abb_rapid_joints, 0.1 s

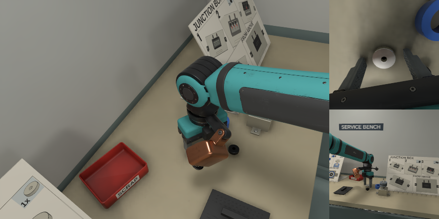R joints 26 -4 111 0 73 -158, 547 -239 14, 0 0 -100, -74 -67 0, 71. Camera 470 150 566, 28 -65 -71, -95 -29 -11
MoveAbsJ [26.2,-4.2,111.1,-0.2,73.0,-158.2], vmax, fine, tool0;
g_MoveTo 70.7;

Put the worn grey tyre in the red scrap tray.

MoveAbsJ [26.2,-4.3,110.4,-0.2,73.9,-158.3], vmax, fine, tool0;
